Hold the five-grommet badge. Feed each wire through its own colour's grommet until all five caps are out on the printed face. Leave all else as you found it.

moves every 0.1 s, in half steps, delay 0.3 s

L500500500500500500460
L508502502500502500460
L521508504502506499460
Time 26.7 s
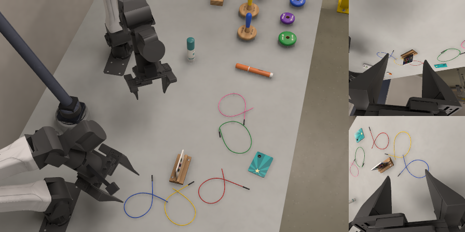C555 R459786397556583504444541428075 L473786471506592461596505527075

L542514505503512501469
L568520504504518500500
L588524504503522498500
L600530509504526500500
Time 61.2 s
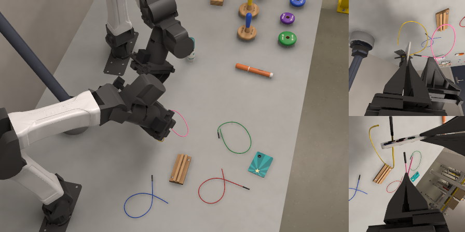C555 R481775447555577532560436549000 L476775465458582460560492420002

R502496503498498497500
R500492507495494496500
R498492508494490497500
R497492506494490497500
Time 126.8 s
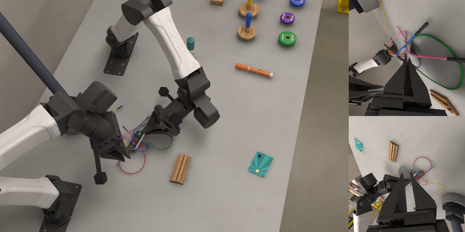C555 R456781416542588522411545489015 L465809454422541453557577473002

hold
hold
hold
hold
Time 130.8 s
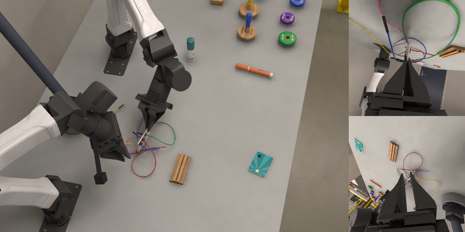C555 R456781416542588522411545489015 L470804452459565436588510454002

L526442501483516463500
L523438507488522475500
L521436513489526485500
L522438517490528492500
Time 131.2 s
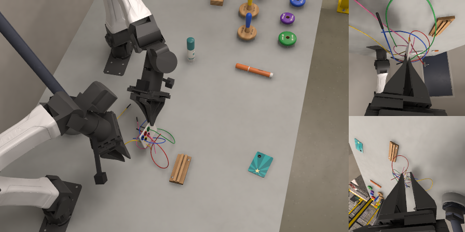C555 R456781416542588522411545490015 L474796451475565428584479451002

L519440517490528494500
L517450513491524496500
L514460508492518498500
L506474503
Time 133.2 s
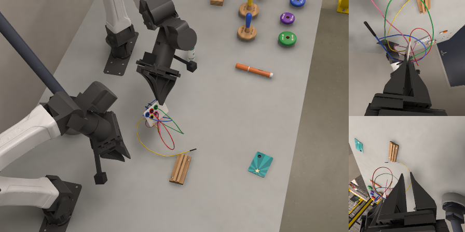C555 R456781416542588522411545490015 L480778455463561430566464434002

R504486523490492492500
R508474542483484487500
R509466559477478484500
R511462575469470479500
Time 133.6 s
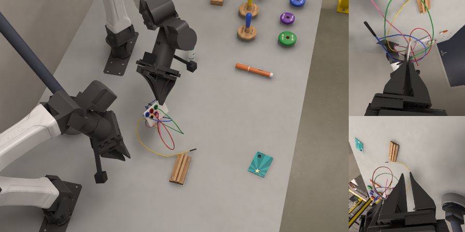C555 R456780418543588521412546487012 L480778455463561430566464434002

R509460583467466475500
R510460584465464472500
R511460586467462471500
R516466583469464472500
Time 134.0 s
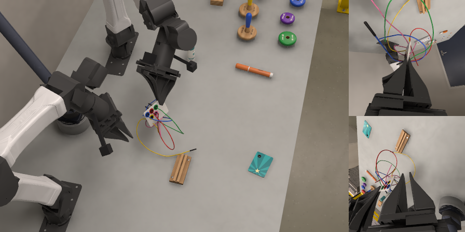C555 R458774430550585515422552466012 L480778455463561430566464434002

R523478579475468473500
R533498560483478480500
R536518537490488487500
R532526519
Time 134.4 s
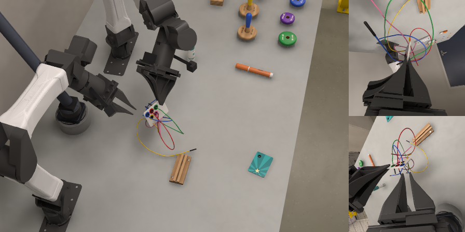C555 R461767445562578511443555439012 L480778455463561430566464434002

R526524508
R515514503
hold
hold
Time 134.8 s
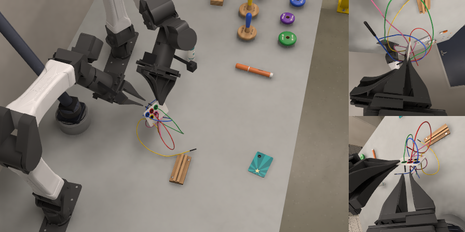C555 R466770452567574512452555432012 L480778455463561430566464434002

hold
R507508505502500499500 L499498498498502501500
R516512507
R518516508501500497500
R516518507
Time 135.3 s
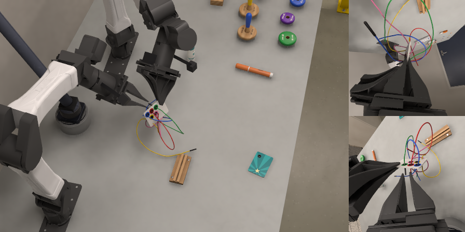C555 R468771452567573511452555432012 L481778455463561430566464434002

R509514504
hold
hold
hold
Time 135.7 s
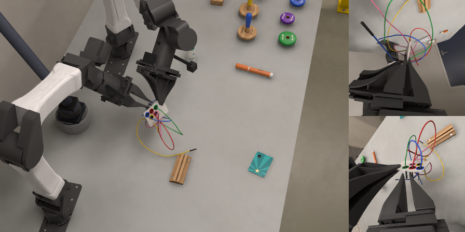C555 R471774453568572511452556432012 L481778455463561430566464434002

hold
hold
hold
hold
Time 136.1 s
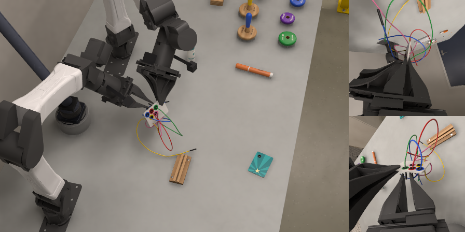C555 R471775453568572511452556432012 L481778455463561430566464434002

hold
hold
hold
R504504502500498500497
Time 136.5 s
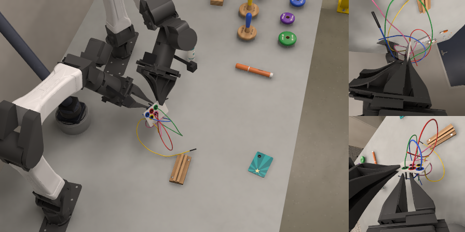C555 R471775453568572511452556432012 L481778455463561430566464434002

R506504503
R505504504501498502497
hold
hold
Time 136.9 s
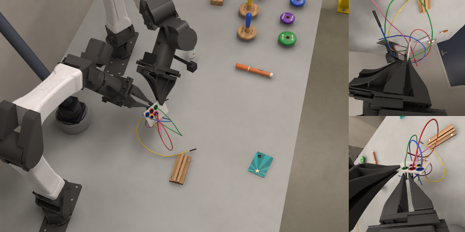C555 R471775453569572511452556432008 L481778455463561430566464434002

R500500504500500500500
hold
hold
R496504505
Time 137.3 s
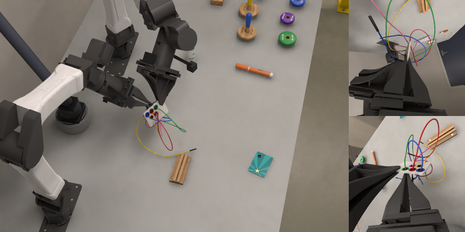C555 R472775453568572512452556432003 L481778455463561430566464434002

R491508512
R488510514
R487512517
R486512515 L499498498497502499500
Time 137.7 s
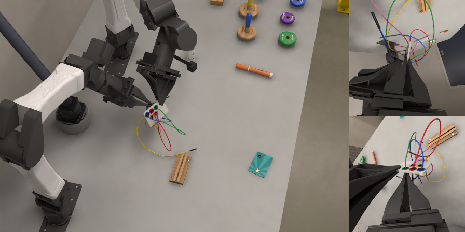C555 R471775454568572512452556432003 L481778455463561430566464434002

R486510513
R492506510
hold
hold
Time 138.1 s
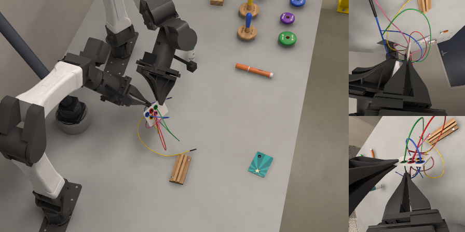C555 R469777456568572511453556432003 L480778455463561430566464434002

hold
hold
hold
hold
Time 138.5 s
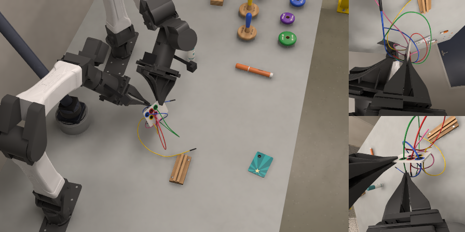C555 R468778457568572512452556432003 L480778455463561430566464434002

hold
hold
hold
R500500500502500499509
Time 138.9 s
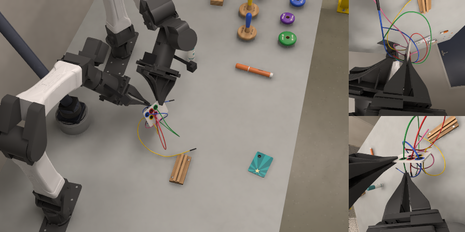C555 R468778457568572512452556432003 L480778455463561430566464434002

hold
hold
hold
hold
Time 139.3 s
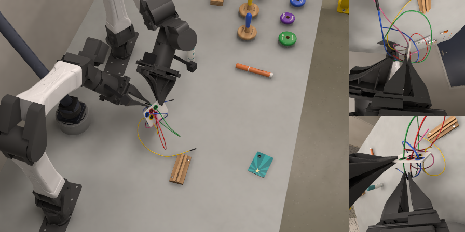C555 R468778457568572512453556432012 L480778455463561430566464434002

R496492500
R489484497500500500500
R476474491501500502500
R466464485505502501500
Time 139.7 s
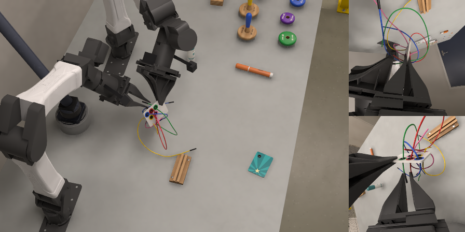C555 R468778457568572512453556432012 L480778455463561430566464434002

R463466473520504502500
R471478459537506504500
R476492447552506506500
R481500444561504506500
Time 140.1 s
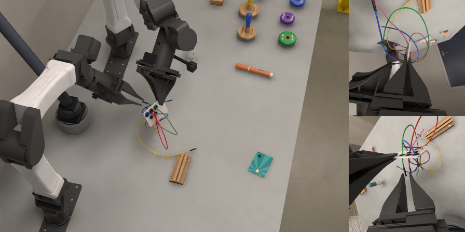C555 R463773455567573514452557433012 L480778455463561430566464434002

R489504446566504505500
R500506449569504506500
R513512455568504509500
R531516461566504510500
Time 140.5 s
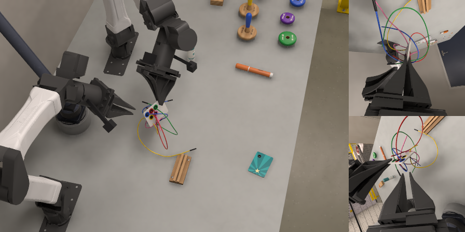C555 R459771445566566535448574458012 L480778455463561430566464434002

R542518469561504506500
R546516471556502497500
R540516477545502494500
R529508483531500493500
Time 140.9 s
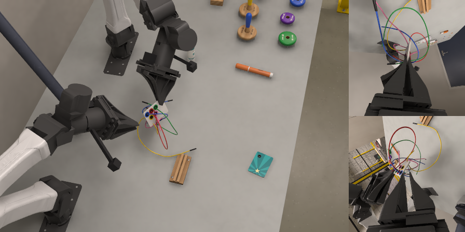C555 R463774436565550558443582494012 L480778455463561430566464434002

R519502489519500496500
hold
R504500500504500500500
hold
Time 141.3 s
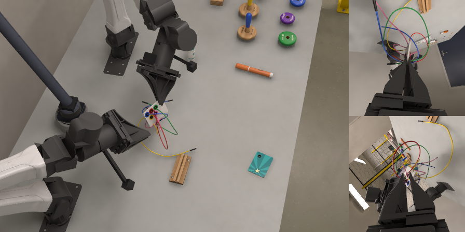C555 R470776432566531568446583515012 L480778455463561430566464434002

hold
R503498505
R510500513
R517500518500502500500
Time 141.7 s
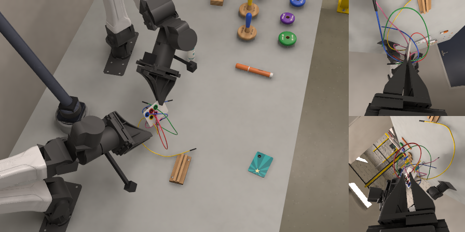C555 R470777432567529568446582517012 L480778455463561430566464434002

R522500522
R525500523
R526502524
R524504521
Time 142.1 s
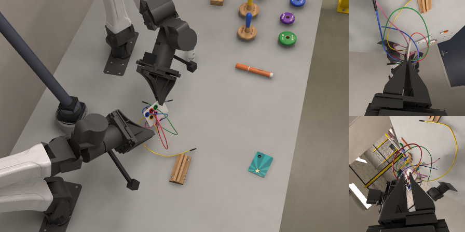C555 R472777434567530568446582517012 L480778455463561430566464434002

R520506518
R514504512
R509500507
hold
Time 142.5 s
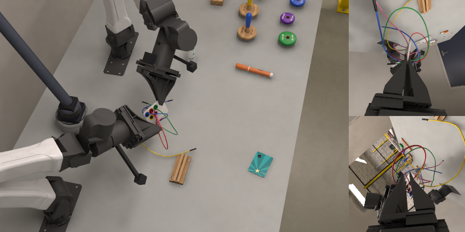C555 R477779438567530568446582517012 L480778455463561430566464434002

hold
R503496501502500499497
R504494500
R503492501502500499497
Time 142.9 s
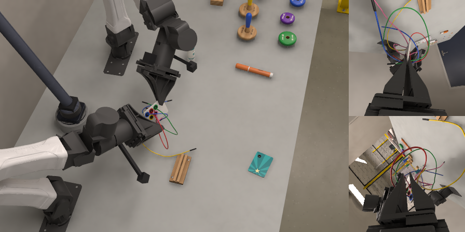C555 R478780439567530568446582517012 L480778455463561430566464434002

hold
hold
hold
hold
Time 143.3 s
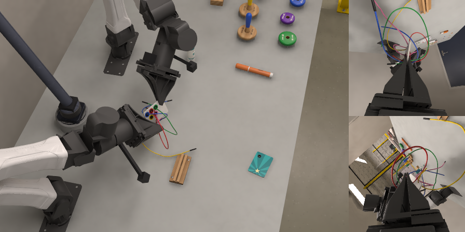C555 R478779439567530568446582517001 L480778455463561430566464434002

hold
R500498500500500500500
R498500492
R494502482
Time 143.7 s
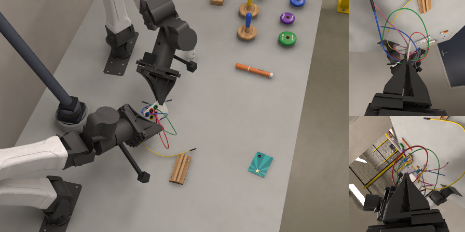C555 R478779439567530568446582517001 L480778455463561430566464434002

R492506475498500501500
R489506469
R490508467497500502500
R490512464493500504500
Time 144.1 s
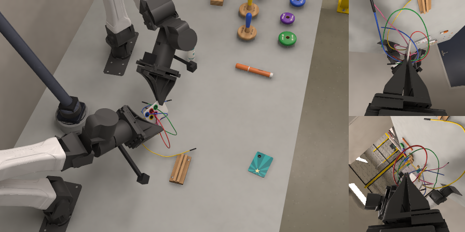C555 R478779437567529569446582517001 L480778455463561430566464434002

R494514462490500511500
R498516462486500515500
R506514459482498520500 L497498499
R510518457480498526500
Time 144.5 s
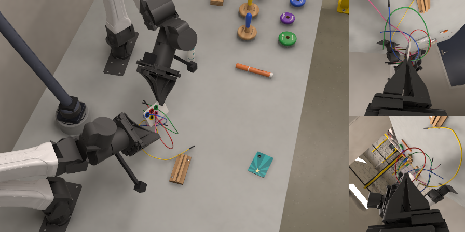C555 R476780432566531568445582515001 L481778455463561429566463434002

R511516459480498530500
R510514462485496530500
R510512462489496529500
R510512462495494531500
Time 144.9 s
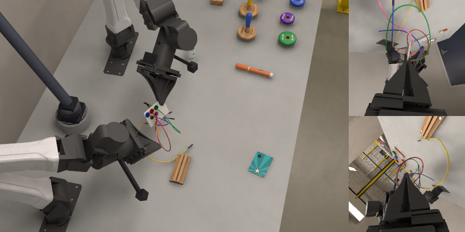C555 R477782425559547566434575506001 L481778454463560429565462434002

R511512463498496529500
R512512465501496530500
R511510468502498527500
R510508473503498521500
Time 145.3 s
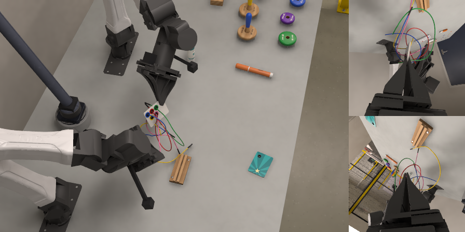C555 R479783419548559564423563499001 L481778454463560429565462434002

R505506485503498512500
R501502495
hold
R500500500
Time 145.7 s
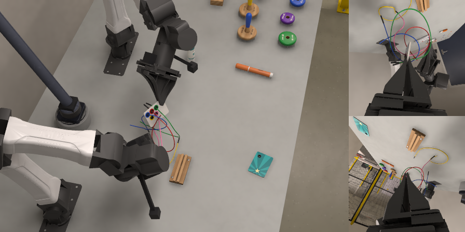C555 R482786412536566566413549498001 L481777454463560429565462434002

hold
hold
hold
hold
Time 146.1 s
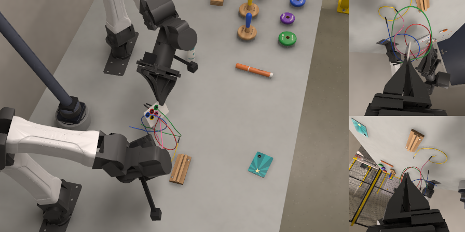C555 R482786412535566567412548498001 L481777454463560429565462434002

hold
hold
hold
hold
